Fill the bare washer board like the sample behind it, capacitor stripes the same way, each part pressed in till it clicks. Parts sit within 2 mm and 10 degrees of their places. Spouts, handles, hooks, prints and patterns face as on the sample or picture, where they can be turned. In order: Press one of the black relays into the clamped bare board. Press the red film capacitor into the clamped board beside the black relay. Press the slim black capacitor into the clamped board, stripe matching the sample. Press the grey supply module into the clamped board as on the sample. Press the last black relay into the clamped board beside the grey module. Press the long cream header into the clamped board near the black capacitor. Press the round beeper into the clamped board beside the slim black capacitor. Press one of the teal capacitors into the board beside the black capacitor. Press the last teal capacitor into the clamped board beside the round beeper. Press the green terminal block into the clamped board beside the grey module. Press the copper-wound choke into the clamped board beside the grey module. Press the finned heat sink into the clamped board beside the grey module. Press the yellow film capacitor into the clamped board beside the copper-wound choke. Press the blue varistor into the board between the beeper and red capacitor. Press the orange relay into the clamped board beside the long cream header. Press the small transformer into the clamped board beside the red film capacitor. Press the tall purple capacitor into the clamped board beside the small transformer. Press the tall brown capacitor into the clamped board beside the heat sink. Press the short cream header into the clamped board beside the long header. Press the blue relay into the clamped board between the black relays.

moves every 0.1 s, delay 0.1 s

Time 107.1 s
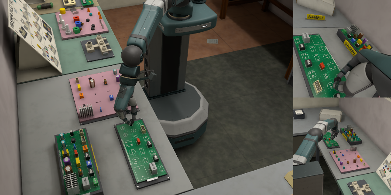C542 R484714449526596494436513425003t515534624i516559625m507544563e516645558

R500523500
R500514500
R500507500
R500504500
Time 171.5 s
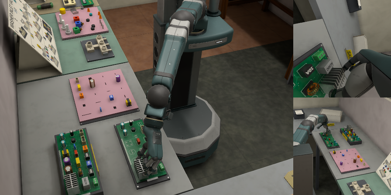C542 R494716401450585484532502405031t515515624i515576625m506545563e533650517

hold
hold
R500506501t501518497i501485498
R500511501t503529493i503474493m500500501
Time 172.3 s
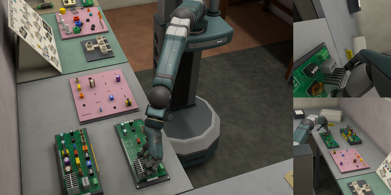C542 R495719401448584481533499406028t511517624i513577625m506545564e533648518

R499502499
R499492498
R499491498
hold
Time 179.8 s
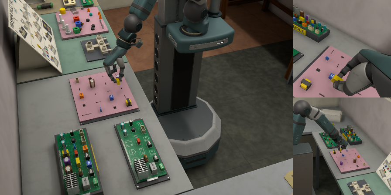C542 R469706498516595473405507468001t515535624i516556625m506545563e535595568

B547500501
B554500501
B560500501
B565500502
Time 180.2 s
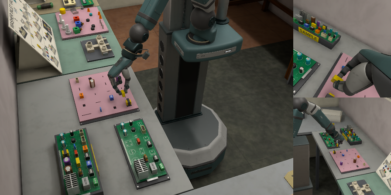C542 R475706480516595473405507468001t515535624i516556625m506545563e540595553

B567500502
B566500502
B564500501
B560500501
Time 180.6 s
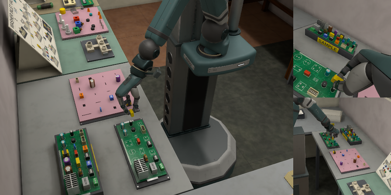C542 R485706452516595474406507468001t515535624i516556625m506545563e549595526

B554500501
B546500501
B536500501
B526500501
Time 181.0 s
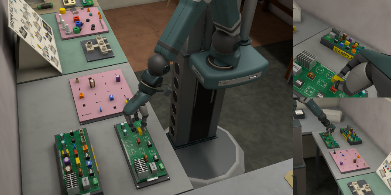C542 R492706431516595474406507468001t515535624i516556625m506545563e556595503

B515500500
hold
hold
hold
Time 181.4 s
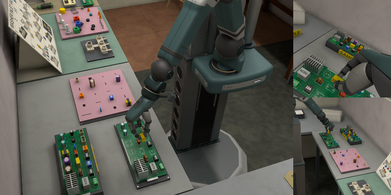C542 R494706425516595474406507467001t515535624i516556625m506545563e559595496

hold
R499508499500501499500
R497517499
R497525498500501499500
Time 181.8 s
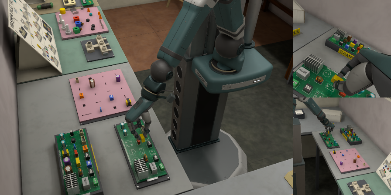C542 R493710425517595473405508468001t515535624i516556625m506545563e557597494

R499529499
R500523500
R500514501
R500508501t502511496m500500499
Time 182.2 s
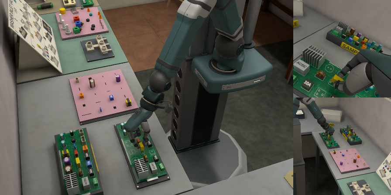C542 R493719425517595473405508469001t515535624i516556625m506545563e552600489

R500504500
R500502500
R500502500
R501502500498501501500
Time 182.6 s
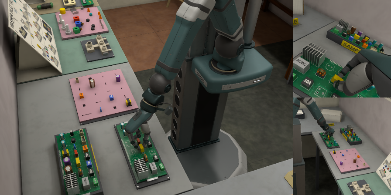C542 R493721425517595473405508469001t516535624i516556625m506545563e551601489

R501501500497501502500
R502500500496501503500
R502500500496501503500
R502501500496501503500
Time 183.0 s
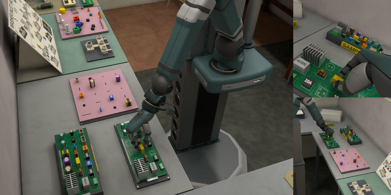C542 R493721425513594468405503470001t516535624i516556625m506545563e551601489

R502502500497500503500
R501501499498500502500
hold
hold
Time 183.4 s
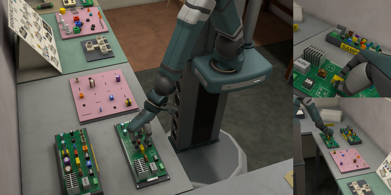C542 R494721425510593465405499470001t516535623i516557625m506545563e551601489

R501504500t502513496i502486495
R501507500t503522491i504477490m500500501
R501509501t504528488i506472486
R501511501t504528487
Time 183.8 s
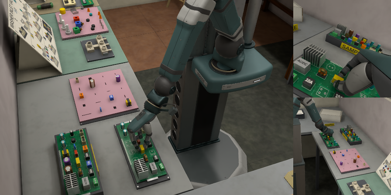C542 R494722425510593464404499470000t516536623i516556625m507545563e550601488

R502511501
R501509500t502527488i506471485m500500499
R501503500
R500497499
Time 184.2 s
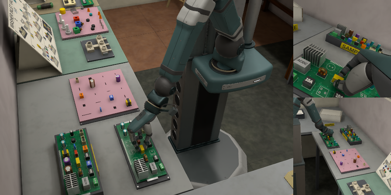C542 R494722425510593464405499470000t516536623i516556625m507545563e550601488

R500497499
R500497500
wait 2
R500499500t502515495i503485494
Rt500501500i500501500
R501499501t500498500i500502500
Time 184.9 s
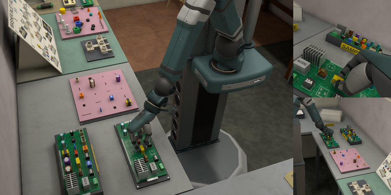C542 R494722425510593465404499470000t516535624i517556625m507545563e551601488

R501498500t500497500i499504500
R500490500t500497499
R499480502
R493468509502500501500t500499500i500502500m500499504
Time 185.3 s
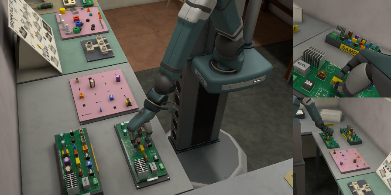C542 R493719425510593465404499470006t516532623i516560626m507545563e552600489

R486462519504500502500t500500501
R474472533507501503500m500499508
R463487544510501504500m500500505
R458497549511500504500m500501504
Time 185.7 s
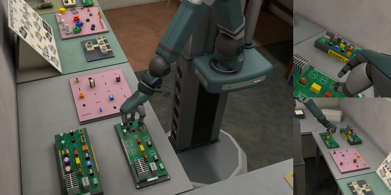C542 R485706435506596472404498471006t515531624i516562626m507544569e558595499

R457501552512500504500i499501500m500500502
R457504554512499504500m500500502
R457505554512499503500m500500502
R458506551511499502500
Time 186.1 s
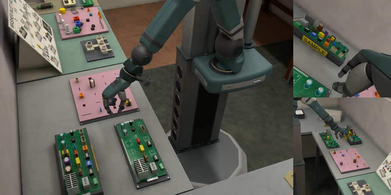C542 R467707457501599489405498470007t515531624i515563626m507544572e553596503

R462505548510499502500m499500502
R470504538508498502500
R480503526506499501500
R490502514
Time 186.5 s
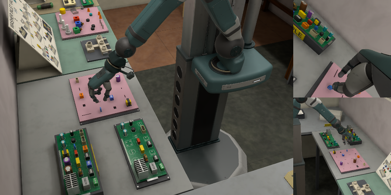C542 R452708476499600502405500468007t515531624i515563626m506544574e544599506

R497500506501500500500
R500500502
hold
R500502500
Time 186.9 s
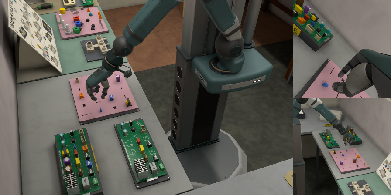C542 R451708477499600503405500468007t515531624i515563626m506544574e543599507

R500508500
R500516499
R500524499
R500528500
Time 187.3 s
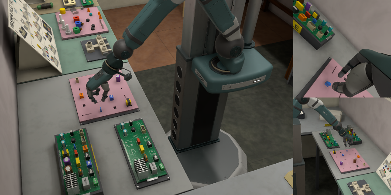C542 R451715477499600503405500468007t515531624i515563626m506544574e539602506

R500524500
R500516500t500504500i501494500
R501508500
R500504500t500504500i501494500
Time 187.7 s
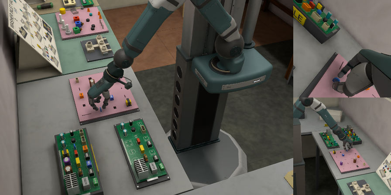C542 R451722477499600503405500468004t516533624i516560626m506544574e535604504

Rt500504500i501494500
Rt499504500i500494500
Rt499504500i500495499
Rt500502499
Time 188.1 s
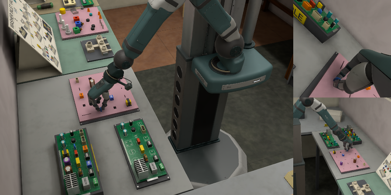C542 R451723477499600503405500468000t515537625i516554626m506544574e535605504

Rt501506498i501492497m501500498
Rt501511496i502488495m501500497
R501498500i502488495m500500497
R501490500t501512496i502488496m500500497
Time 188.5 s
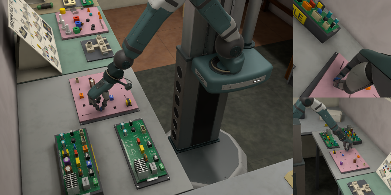C542 R451723477499600503405500468000t515538624i516553625m507544572e535605504

R501479499m500500497
R504463496m500500497
R510454490498500499500m500500497
R525465476495502497500
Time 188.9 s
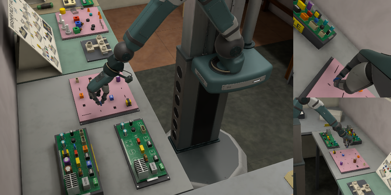C542 R453709475499600502405500468000t515538624i516553626m506544568e544599506

R539484462492503495500m500500497
R546498455491502494500
R547504454491502494500t502512496m500500497
R545506455491502494500
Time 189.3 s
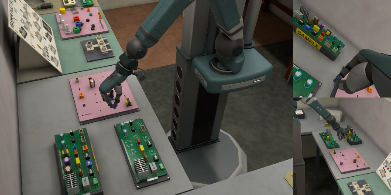C542 R471705458507599490404503471000t515538624i516553626m506544565e555595504

R542507457492502493500
R533505466494501494500
R523503476496500496500
R513502487
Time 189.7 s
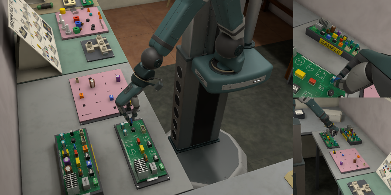C542 R485707444513597481404508472000t515538624i516553626m506544564e558594502

hold
hold
hold
hold
hold
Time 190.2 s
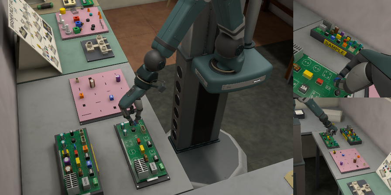C542 R487707442514597480404509472000t515538624i516553626m506544564e558594501

R500508500498501501500
R500517501497502502500
R500526501
R500529500499501501500
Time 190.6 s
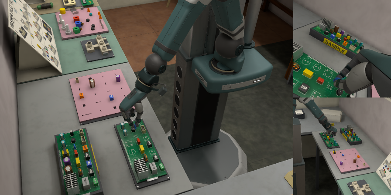C542 R487712442512597478404506474000t515538624i516553626m506544564e557595500

R500523500
R500514500
R500507500
R500504500
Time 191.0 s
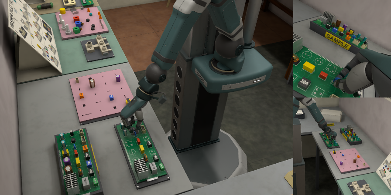C542 R487721442512597477404506474000t515538624i516553626m506544564e551598496

R500503500
R500502500500500501500
R500501500498500503500
R501500500497500504500
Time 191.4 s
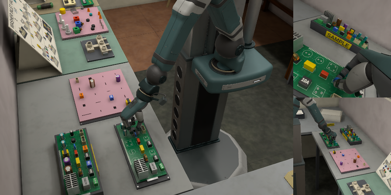C542 R487722442511597477404505474000t515538624i516552626m506544564e550599495

R502500500497500505500
R502500500496499506500
R502500500497499506500
R502501499497499505500
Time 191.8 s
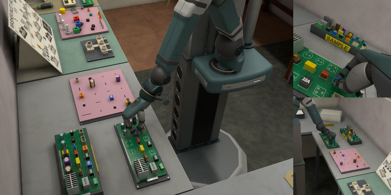C542 R487722442504596472404496473000t515538624i516552626m506544564e550599495

R501502499497499505500
R501502499498499505500t503512496m500501499
hold
R501501499499500501500
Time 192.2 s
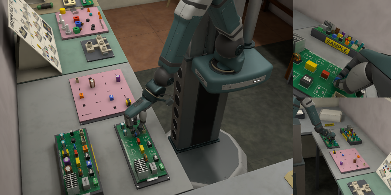C542 R488722442497595468405488472000t515538624i516552626m506545563e550599494

hold
R500501499500500500500
R500502499t504515495i503486494
R500504500t505524490i505477489m500500501
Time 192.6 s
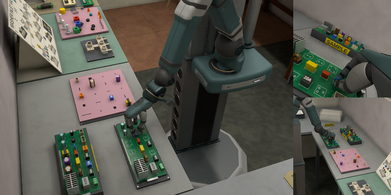C542 R488722442497595468405487472000t515538624i517552626m506545563e549599494

R500507501t505529486i505471484
R501509501i505471484
R501512501
Rt501527487i506469483m500500499
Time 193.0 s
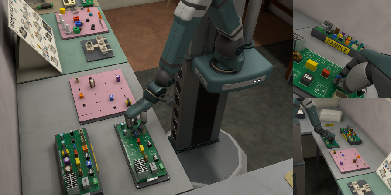C542 R488723442497595467405487472000t518541623i516553626m506545564e549600494

R500510499
R499504499
R499498499
R499497499
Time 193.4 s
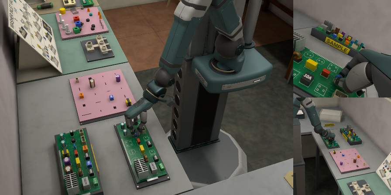C542 R488723442497595468405487472000t518541623i516553626m506545563e549600494

hold
hold
hold
Rt503524489i506472486
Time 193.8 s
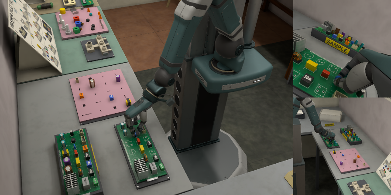C542 R488722442497595468405488472000t517540623i517553626m506545563e549599494

R499500500t502517493i504479491
Rt500506498i501493498
Rt499499500i500501500
Rt499497500i500503500
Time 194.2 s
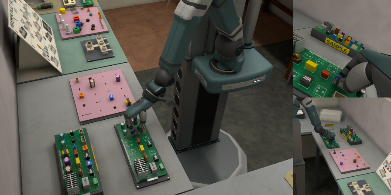C542 R488722442497595468405487472000t517539623i516555626m506545563e549599494

Rt500495500i500504499
Rt499494500i500506499m500499505
Rt498494501i499504500m500499504
Rt499498501m500499507
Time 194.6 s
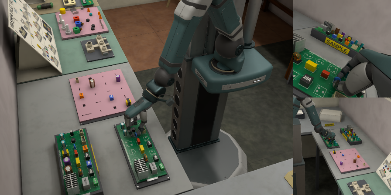C542 R488722442497595468405487472003t516534624i516559625m506544565e549599494

Rt499501501m500500504
R500498500m500501504
R500494500m500500502
R499489498m500500502
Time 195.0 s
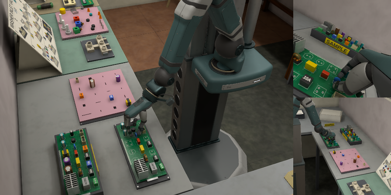C542 R488721442497595468405488472004t515534625i515561626m507544571e550599495

R498486496501499500500t500506500i501493500m500499503
R499490496506495500500
R500496496511490501500t500506499i501492499
R500500496512488502500
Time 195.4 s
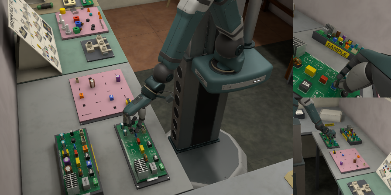C542 R487717441499597476408490463000t515539625i516554626m507543574e553597497

R500502497512488501500t500506498i501493498m500500499
R500503498508492500500t501512496i502487495m500500497
R500504499t501513496i502487495
R500507500t501504499i501496499m500500497
